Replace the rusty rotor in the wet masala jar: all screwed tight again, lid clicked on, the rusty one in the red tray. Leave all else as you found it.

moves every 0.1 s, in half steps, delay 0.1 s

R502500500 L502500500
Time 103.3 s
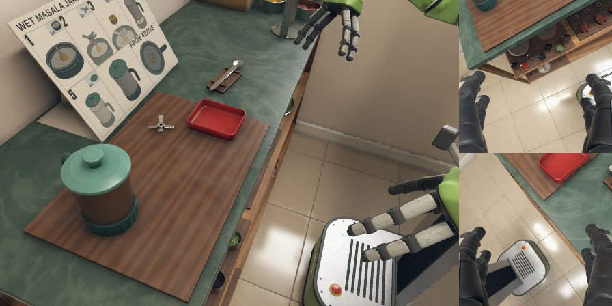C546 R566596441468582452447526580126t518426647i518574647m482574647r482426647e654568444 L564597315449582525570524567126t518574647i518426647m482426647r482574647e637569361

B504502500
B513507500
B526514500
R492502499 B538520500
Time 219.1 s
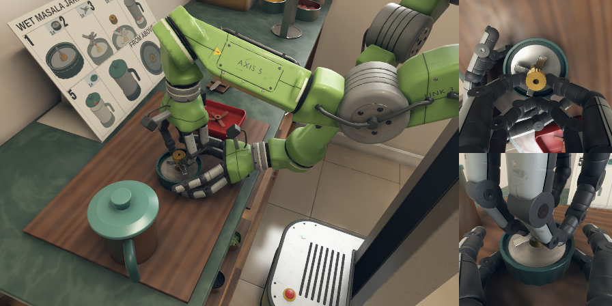C546 R486632367404526498499501600126t518427647i518570648m482556645r482449646e592570409 L486624370500600500430500571019t518518646i518483646m482496645r482506645e560571349

Lt500501500i500499500r500501500
Lt500502499i500499499m500499499r500502499
L500498502500494500500t500502499i500498499m500498499r500502499
L496500504500466500500t500506500i500495500m500493500r500507500
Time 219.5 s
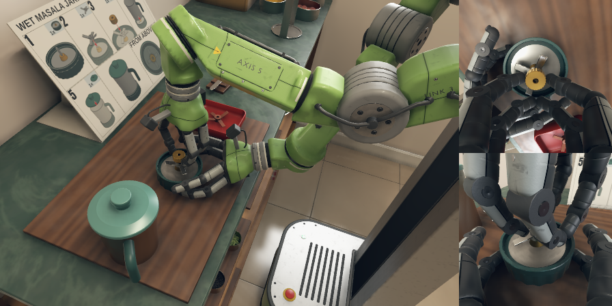C546 R486632367404526498499501600126t518427647i518570648m482556645r482449646e592570409 L486624370500600501429500571024t518520646i518480646m482494646r482509646e559571349

L493500507500434500500i500493501m500486501r500514501
L487500506500404500500i500495501m500484501
L483498506500386500500t500500501i500499501m500488501
L482500502500378500500i500502500r500504500
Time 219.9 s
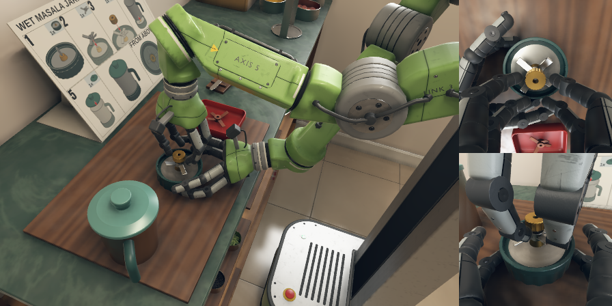C546 R486632367404526498499501600126t518427647i518570648m482556645r482449646e592570409 L484623371500600501407500536035t518525646i518474646m482483646r482519646e558569350

L482498500500378500500i500502500r500502500
L483498494500378500500
L485500490500376500500m500499500
L488500487502376500500
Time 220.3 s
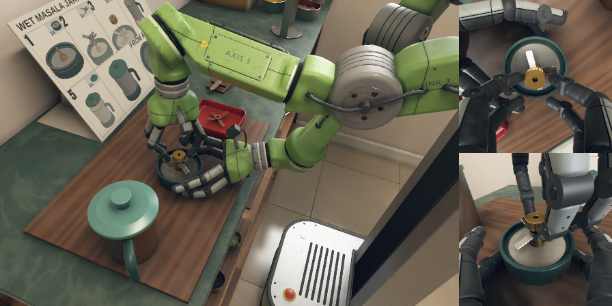C546 R486632367404526498499501600126t518427647i518570648m482556645r482449646e592570409 L481623371500600500412500453033t518524647i518476647m482477646r482523646e555565351

L492500485500376500500
L496500482500378498500
L498500482500378498500
L502498482500378500500
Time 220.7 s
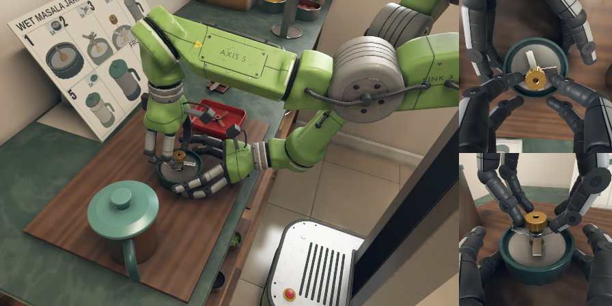C546 R486632367404526498499501600126t518427647i518570648m482556645r482449646e592570409 L479624368500600500480500402033t518524647i518476647m482476646r482524646e553561350

L506498483500376500500
L510500485500376500500
L513500487500376500500e513494494
L517500490500378498500
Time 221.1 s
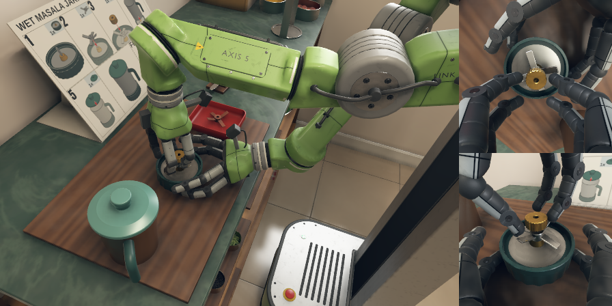C546 R486632367404526498499501600126t518427647i518570648m482556645r482449646e592570409 L479623365500600501562501422033t518524647i518476647m482476646r482524646e555558349

L517498494500378500500
L520500498500378500500
L520500502500376500500
L519500504500376498500
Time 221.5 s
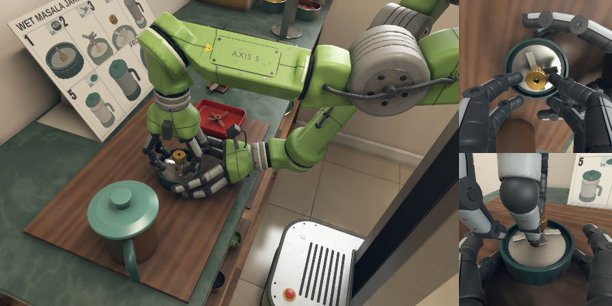C546 R486632367404526498499501600126t518427647i518570648m482556645r482449646e592570409 L483624363500600500600500497033t518524647i518476647m482476646r482524646e558556348

L517500508500378498500
L513500513500378500500
L512500515500376500500
L508498517502376500500
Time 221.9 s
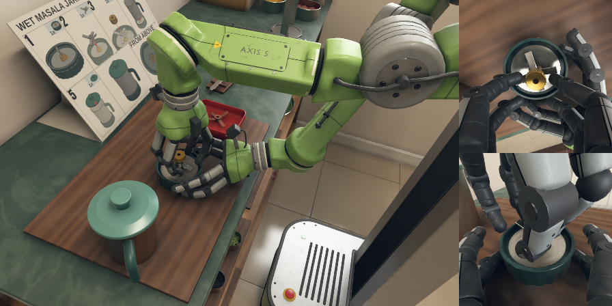C546 R486632367404526498499501600126t518427647i518570648m482556645r482449646e592570409 L486624364500600500567500575033t518524647i518476647m482476646r482524646e561552348

L506498519502380500500
L502500518500392498500
L500500514500410498500
L499498508500446500500
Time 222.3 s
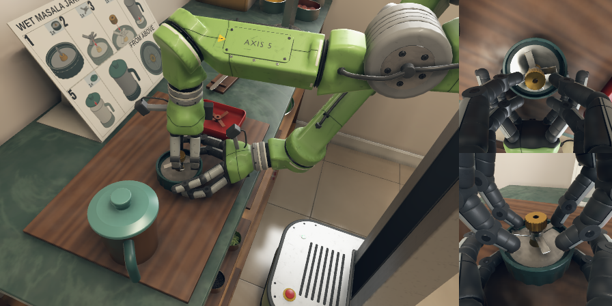C546 R486632367404526498499501600126t518427647i518570648m482556645r482449646e592570409 L487624368500600501489499599033t518524647i518476647m482476646r482524646e561549348

hold
L502500500500496500500
hold
hold
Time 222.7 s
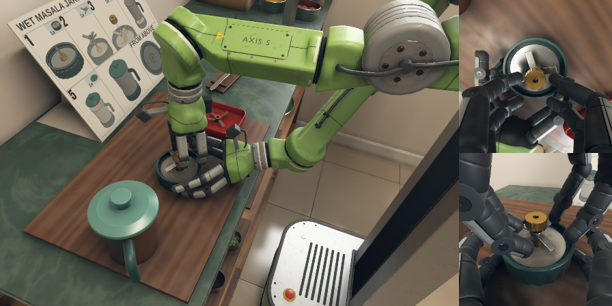C546 R486632367404526498499501600126t518427647i518570648m482556645r482449646e592570409 L487623369500600501466499594033t518524647i518476647m482476646r482524646e561548349

Lt500497500i500503500m500502500r500498500
Lt500495500i500505500m500505500r500496500
L500502500i500505500
L500502500500506500500t500495500i500505500m500505500r500496500
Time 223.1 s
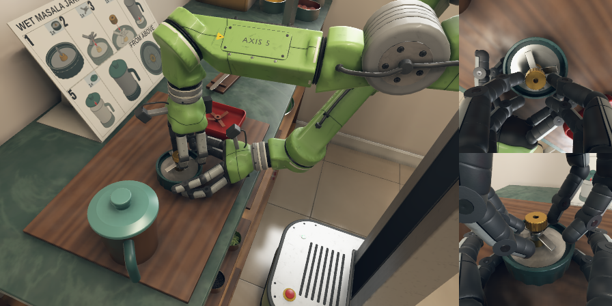C546 R486632367404526498499501600126t518427647i518570648m482556645r482449646e592570409 L487624369500600501465499594026t518521647i518479647m482479646r482522646e560548349

L502500496500534500500t501500500i500501500m500501500r500498500
L503500490500568500500t501482492i500526488m500525489r500475489
L502500486500598500500t500468482i500545471m500543473r500457473
L498500484500614502500t500462475i500551461m500547463r500454464
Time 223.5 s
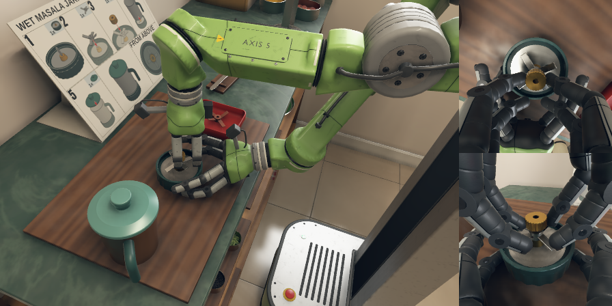C546 R486632367404526498499501600126t518427647i518570648m482556645r482449646e592570409 L487624367500600501497499600020t519518646i518482646m482492643r482509642e561549348

L494498483500622502500t499466479i500547466m500532475r500468476
L492498485500622502500t500467481i500546469m500530478r500470479
L487498487500624502500t500469483i500544472m500528481r500472482
L485498490500624502500t500470484i500543473m500528482r500473483
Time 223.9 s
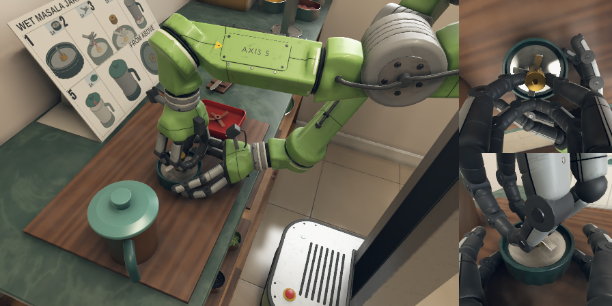C546 R486632367404526498499501600126t518427647i518570648m482556645r482449646e592570409 L486624364500600501573499568018t519516645i518483645m482496640r482505640e561552348

L483498494500624500500i500542474m500526483r500473483
L482498498500622500500t499471485i500541475m500526483r500474484
L482498502500624502500t500472486i501540477m500524485r500476485
L483498506500624502500t500473487i501538478m500523486r500477486
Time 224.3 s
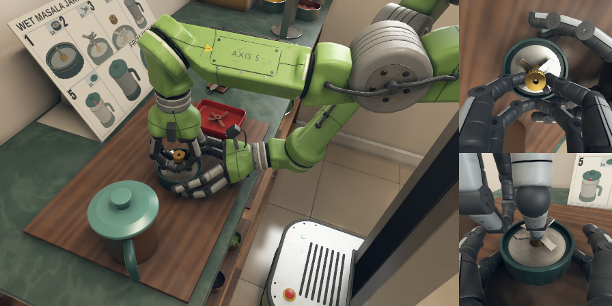C546 R485632367404526498499501600126t518427647i518570648m482556645r482449646e592570409 L482624363501600501599500488018t518517645i518483646m482495641r482505641e558555348

L485498510500624502500t500474488i501537480m500522487r500478487
L485498514500622502500t500475488i501536480m500521487r500479488
L490498515500622502500t499476488i501535481m500520488r500480489
L494498519500622502500t500477489i501533483m500518490r500482490
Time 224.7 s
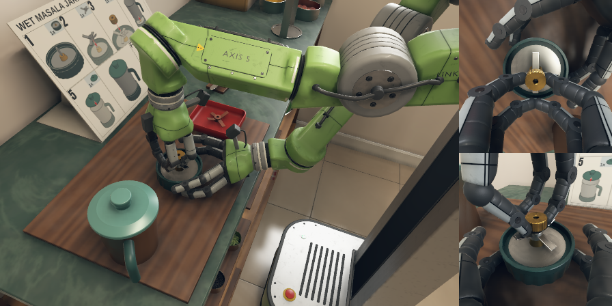C546 R486632367404526498499501600126t518427647i518570648m482556645r482449646e592570409 L479624365500600501554501416018t519517646i518483646m482495641r482505641e555557348

L498498520500624500500t499478490i501531484m500517491r500483491
L500498520500624500500t500479491i501531485m500516492r500484492
L504498520500624502500i501530486m500515492r500485492
L510498517500622502500t500480491i501529486
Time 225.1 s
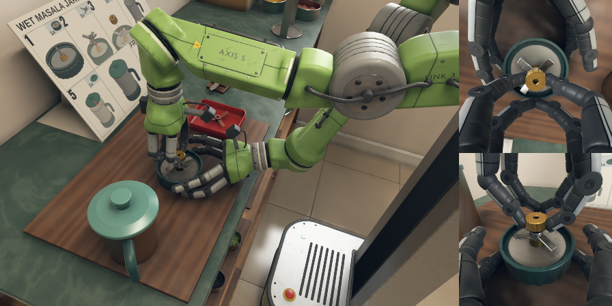C546 R485632367404526498499501600126t518427647i518570648m482556645r482449646e592570409 L479624368500600500470501405019t518517646i518483646m482495642r482505642e553560350

L514498515500622502500t500481492i501527487m500513493r500487493
L515500512500624500500t500482493i501526488m500512494r500489494
L517500510500624500500t500483493i501525489m500511495r500490495
L519500506500622500500i501524489m500510495
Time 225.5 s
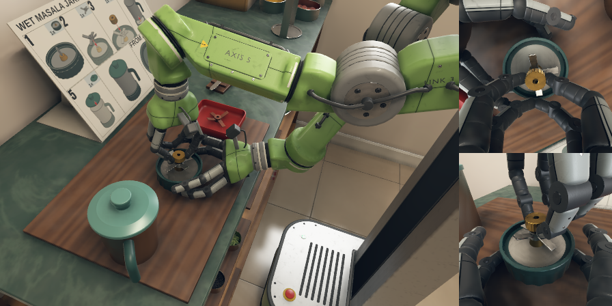C546 R485632367404526498499501600126t518427647i518570648m482556645r482449646e592570409 L481624371500600501408500462019t519517646i518482646m482495642r482506642e555563350

L520500500500622500500t499485494i502523490m500509496r500491496
L520500498500622500500i502522491m500508496r500493497
L517500494500610500500t499486495i502521492m500507497
L513500494500590500500i502520492r500494497
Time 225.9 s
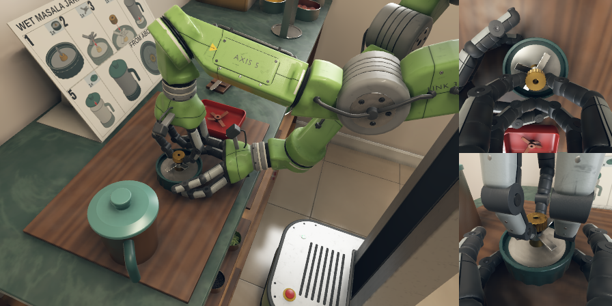C546 R485632367404526498499501600126t518427647i518570648m482556645r482449646e592570409 L485624371500600501411500545019t518517646i518482646m482495642r482506642e558567350

L508500497500554500500t500487495i502520492m500506497
L504500500t500488495i502518493m500505498r500496498
Lt500489496i502517494m500503499r500497499
Li502516494m500502499r500498499
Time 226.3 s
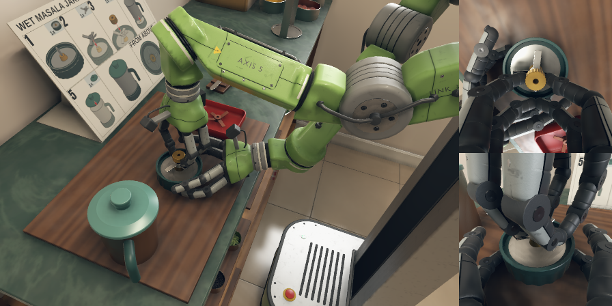C546 R485632367404526498499501600126t518427647i518570648m482556645r482449646e592570409 L486624370500600501430499571020t518518646i518482646m482494643r482507642e560569349

Lt500492497i502512496
L502498502t500497499i501504499m500501500r500499500
L502496502500494500500t500501500i500499500m500500499r500500499
L498496504500466500500t500501500i500499500m500499500r500501500
L493496507500434500500t500502500i500498500m500498500r500502500
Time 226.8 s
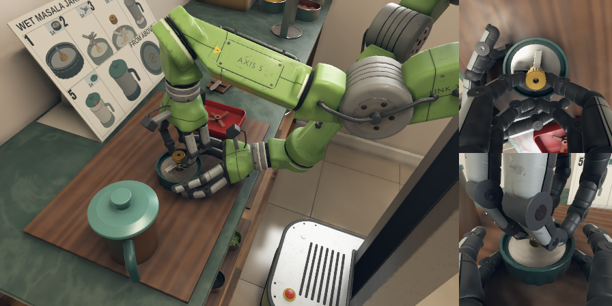C546 R485632367404526498499501600126t518427647i518570648m482556645r482449646e592570409 L486624370500600501427500568023t519519647i518481647m482493643r482508642e560568349

L487498508500404500500m500497500r500503500
L485498506500386500500t500505499i500495499m500492501r500508501
L482500502500378500500t500504500m500488503r500511503
L482498498500376500500t500502500i500497500m500488503r500511503
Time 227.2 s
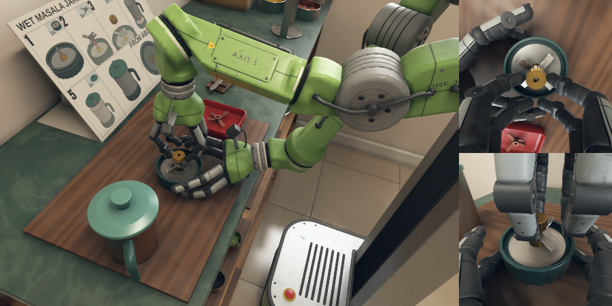C546 R485632367404526498499501600126t518427647i518570648m482556645r482449646e592570409 L483624372500600501400500505029t518523646i518478646m482489643r482512643e558566350

L483498494500376498500m500491503r500509503
L485498490500376500500m500494501
L488500487500378500500i500501500
L492500485500378500500m500498500
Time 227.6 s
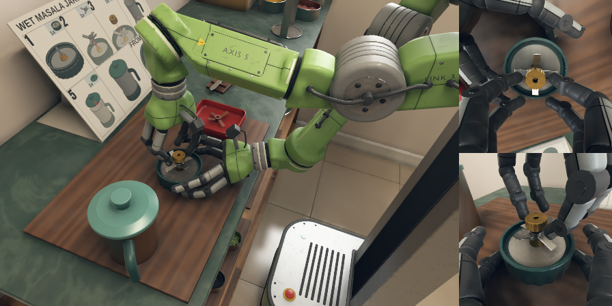C546 R485632367404526498499501600126t518427647i518570648m482556645r482449646e592570409 L480624370500600501432500426032t518524647i518475647m482478646r482522646e554562350

L494498483500378500500r500501500
L498500482500376500500
L502500484500376498500
L506500483500378498500
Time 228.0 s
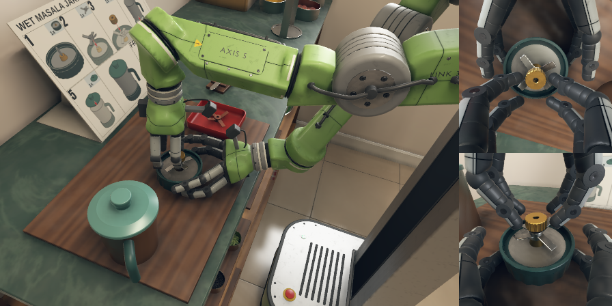C546 R485632367404526498499501600126t518427647i518570648m482556645r482449646e592570409 L479624367500600500513500401032t518524647i518476647m482477646r482523646e554558349

L510498485500378500500
L515500486500376500500
L517498490500376500500
L517500492500378500500
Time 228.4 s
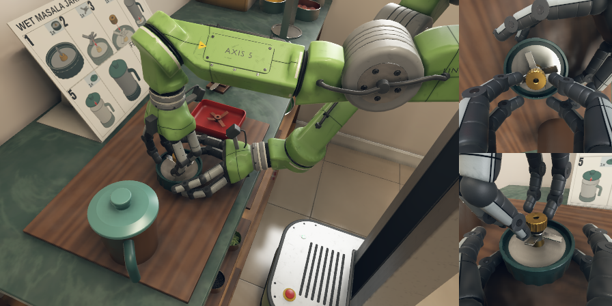C546 R486632367404526498499501600126t518427647i518570648m482556645r482449646e592570409 L481624364500600501584500446032t518524647i518476647m482477646r482523646e555555348

L520500496500378500500
L520500502500378498500
L519498506500376498500
L517498508500376500500
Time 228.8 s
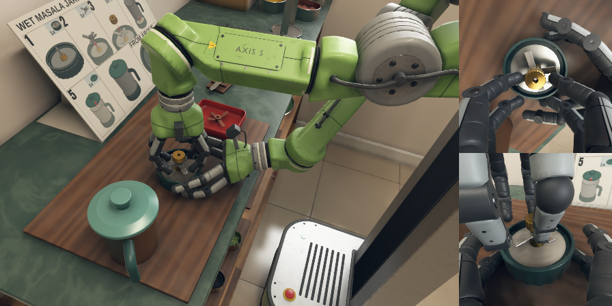C546 R486632367404526498499501600126t518427647i518570648m482556645r482449646e592570409 L484624363500600500596500529032t518524647i518476647m482477646r482523646e559552348

L515500512500376500500
L512500517500378500500
L508500517500378500500
L506500517500380500500
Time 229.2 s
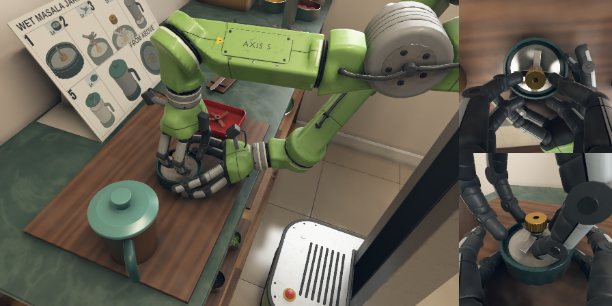C546 R485632367404526498499501600126t518427647i518570648m482556645r482449646e592570409 L487624366500600500539500592031t518523646i518476646m482477646r482523646e561548348

L502500516502392498500
L500498514502410498500t500501500
L499498510500446500500
L500500504500478500500
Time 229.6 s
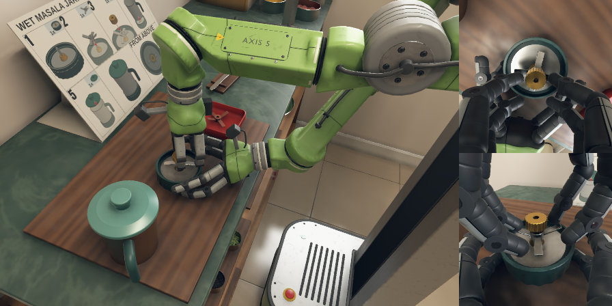C546 R485632367404526498499501600126t518427647i518570648m482556645r482449646e592570409 L487623369500600501470499595031t518524646i518476646m482477646r482523646e561548349

hold
hold
Lt500497500i500502500m500502500r500498500
L502502500t500495500i500504500m500504500r500496500
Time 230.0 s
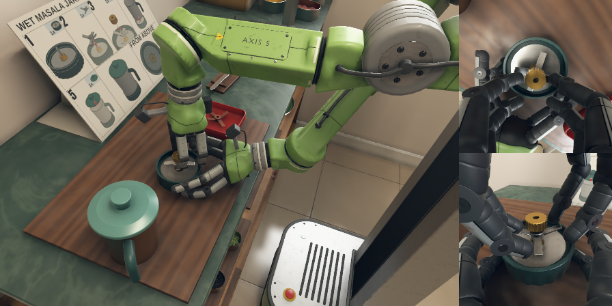C546 R485632367404526498499501600126t518427647i518570648m482556645r482449646e592570409 L487623369500600501465499594032t518524646i518476646m482477646r482523646e560548349

Li500504500
L502500500498506500500t500495500i500504500m500504500r500496500
L502500496498534500500t500501500i500504500m500504500r500496500
L503500490500568500500t500482493i500525490m500524490r500476490
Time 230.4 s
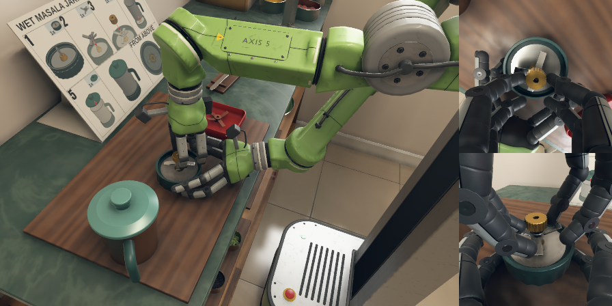C546 R485632367404526498499501600126t518427647i518570648m482556645r482449646e592570409 L487624369500600500469500595025t518520647i518479647m482481646r482519646e561548349

L502500486500596500500t500466481i500546470m500544471r500456471
L498500484500614502500t500457470i500553454m500549457r500451456
L494498483500622502500t500463476i500549462m500535472r500465472
L490498485500624502500t500466480i500546468m500531479r500469478
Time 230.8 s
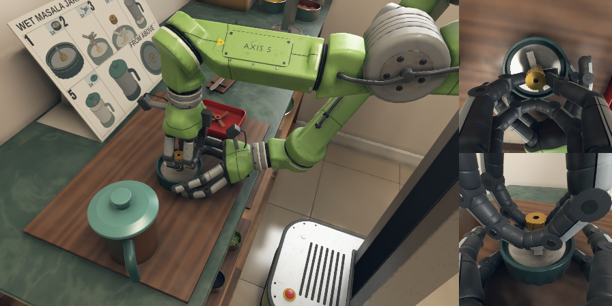C546 R485632367404526498499501600126t518427647i518570648m482556645r482449646e592570409 L487624365500600501538500593018t519517645i518483645m482496640r482504640e561550348

L487498487500624500500t499468483i500544472m500528482r500472482
L485498490500622500500t499470484i500542474m500527483r500473483
L483498494500622502500t499471485i500541475m500525484r500474484
L482498498500624502500t500472486i500539478m500523486r500476486
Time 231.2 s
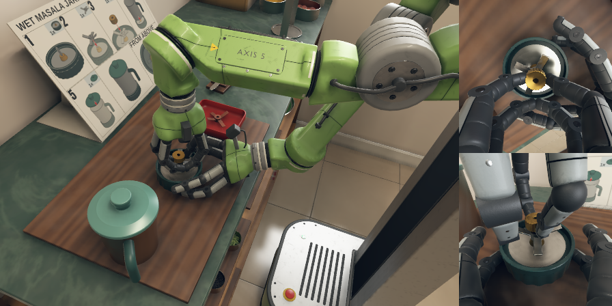C546 R485632367404526498499501600126t518427647i518570648m482556645r482449646e592570409 L484624363500600501595500531018t518517645i518483646m482495641r482505641e560553347

L482498504500624502500t500474487i500537479m500522487r500478487
L483498506500624500500t500475488i500535481m500520489r500479488
L485498510500624500500t500476489i500533482m500519490r500481489
L487498513500624502500t500477490i500532484m500517491r500482491
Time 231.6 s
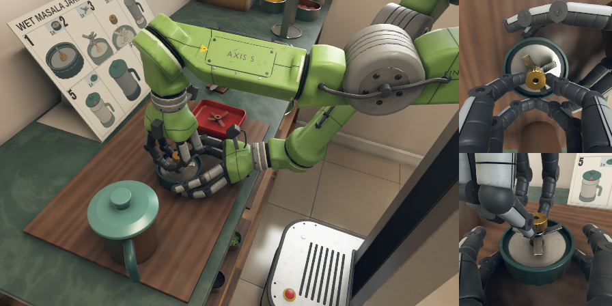C546 R485632367404526498499501600126t518427647i518570648m482556645r482449646e592570409 L481624363500600501585500447018t518517646i518483646m482495641r482505641e556556348

L492498517500624502500t500478490i500531484m500516491r500483491
L496498519500622502500t500479491i500529486m500515492r500485492
L498498518500622500500t500481492i500527487m500513493r500487493
L502498520500624500500t500482493i500525489m500511495r500488494
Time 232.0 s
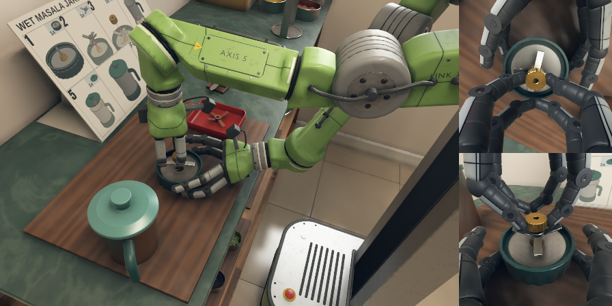C546 R485632367404526498499501600126t518427647i518570648m482556645r482449646e592570409 L478624366500600501514501401019t518517646i518483646m482495642r482505642e554559349

L508500519500624502500t500483493i500524489m500510495r500490495
L512498517500624502500t500484494i500523490m500509496
L514500515500622500500t500485494i500521491m500508496r500492496
L515500512500624500500t500485495i500520492m500507497r500493497
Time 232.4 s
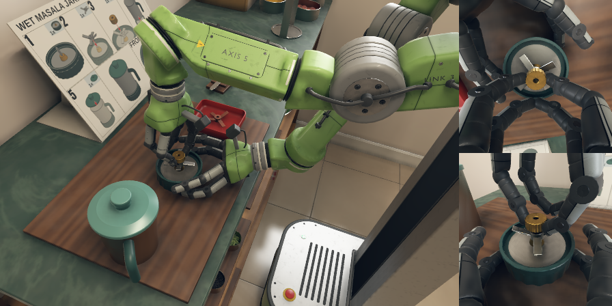C546 R485632367404526498499501600126t518427647i518570648m482556645r482449646e592570409 L480624370500600501433500426019t518518646i518483646m482494642r482506642e554562350

L519500508500624500500t500486495i500519492m500506497r500494497
L521500504500624500500t500487495i500518493m500505498r500495498
L520500500500622500500t500488496i500516494m500503499r500496499
L520500496500620500500t500489496i500514494m500502499r500498499
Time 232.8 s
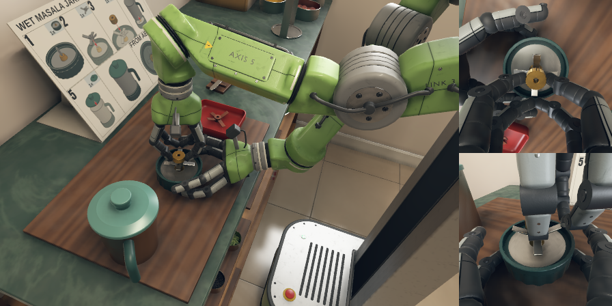C546 R485632367404526498499501600126t518427647i518570648m482556645r482449646e592570409 L483624372500600500400500504020t519518647i518482646m482494642r482506642e557565350

L517500494500608500500t500490497i500513496m500501500r500499500
L513500492500590500500t500491497i500512496m500499500r500501500
L507500495500554500500t500492497i500511496m500499500
Lt500493498i500510497m500498501r500502501
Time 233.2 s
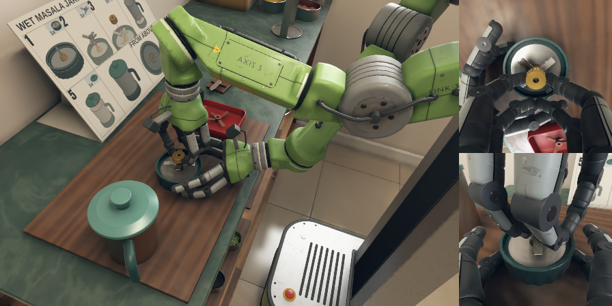C546 R485632367404526498499501600126t518427647i518570648m482556645r482449646e592570409 L486624370500600501427500568020t519518647i518482646m482493643r482507643e560568349

L502500500500504500500i500509497m500497501r500502501
Lt499492497i500511496m500500501r500499500
Lr500500499
Lt500494498i500508498m500501500r500500499
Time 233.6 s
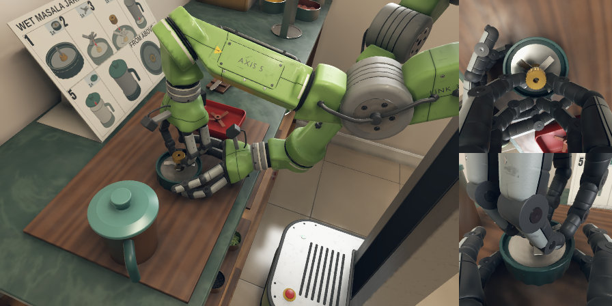C546 R485632367404526498499501600126t518427647i518570648m482556645r482449646e592570409 L486624370500600501430500571020t519518647i518482646m482491644r482508644e560569349

L500498500t500498499i500503499m500500499r500501500
L500496502500494500500t501501500i500499500m500499500
L496496504500466500500t500501500i500499500m500497500r500502501
L493496507500432500500t500502500i500498500m500497500r500503501
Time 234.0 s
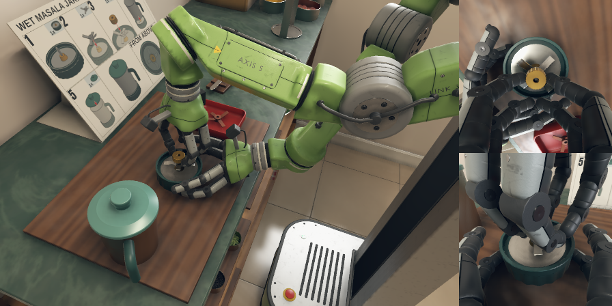C546 R485632367404526498499501600126t518427647i518570648m482556645r482449646e592570409 L486624370500600501427500569023t519520647i518481647m482491643r482509643e560569349

L487498508500402500500t500502500i500498500m500496500r500504501
L485500506500386500500t500505500i500495500m500492501r500509501
L484500502500380500500t500504500m500490502r500510502
L484498498500378500500t500502500i500498500m500490503r500510502
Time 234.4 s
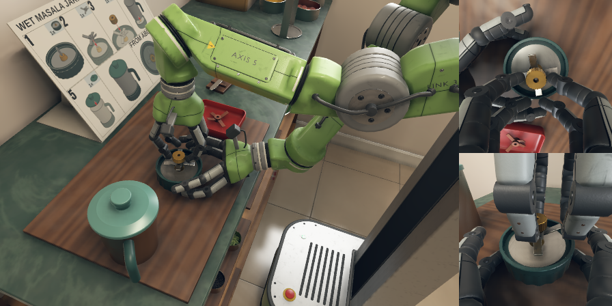C546 R485632367404526498499501600126t518427647i518570648m482556645r482449646e592570409 L483624372500600500400500505030t519524647i518477647m482486644r482514644e558566350

L483498494500376500500m500493502r500507502
L483498492500376500500m500496501
L488498487500376500500
L492500485500378500500r500501500
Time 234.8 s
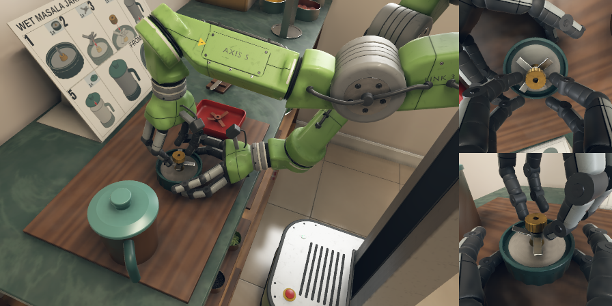C546 R485632367404526498499501600126t518427647i518570648m482556645r482449646e592570409 L480624370500600500432500427033t519525647i518476647m482477646r482523646e554562350

L496500482500378500500m500499500r500501500
L498500482502378500500
L502500484502376500500
L506498483500376498500
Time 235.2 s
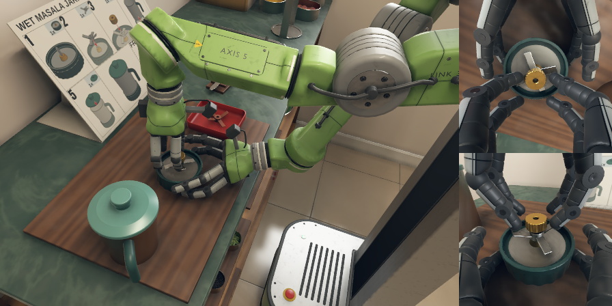C546 R485632367404526498499501600126t518427647i518570648m482556645r482449646e592570409 L479624366500600501512501401033t519525647i518476647m482476646r482524647e554558349

L510498485500378498500
L515500486500378498500
L517500490500376500500
L517498492500376500500e518496496
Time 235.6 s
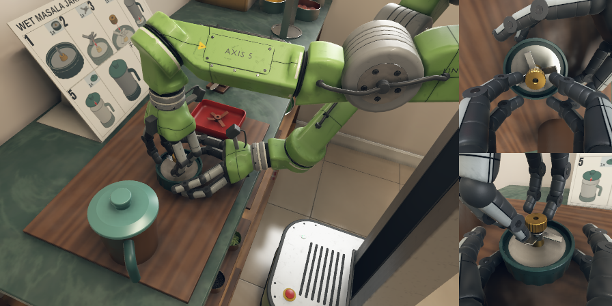C546 R485632367404526498499501600126t518427647i518570648m482556645r482449646e592570409 L481624363500600501584500446033t519525647i518476647m482476646r482524647e555555348

L520498498500378500500e518504496
L520500502500378498500
L519500506500378498500
L517500508500376498500
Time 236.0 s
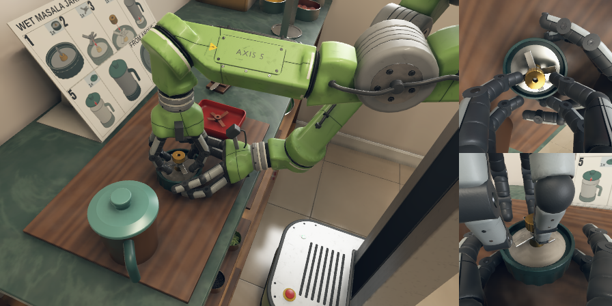C546 R485632367404526498499501600126t518427647i518570648m482556645r482449646e592570410 L484624363500600501596500529033t519525647i518476647m482476646r482524647e559554347

L515500512500376500500
L512498515500376500500
L510500517500378498500
L506498519500380498500
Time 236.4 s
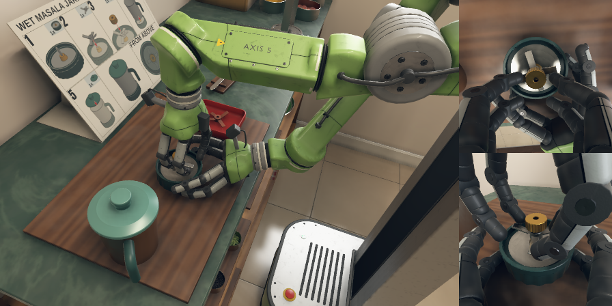C546 R485632367404526498499501600126t518427647i518570648m482556645r482449646e592570409 L487623365500600501539500592033t519525647i518476647m482476646r482524647e561550348

L502500518500392500500
L500498514500410500500
L499498508500446500500
L500498504500478500500
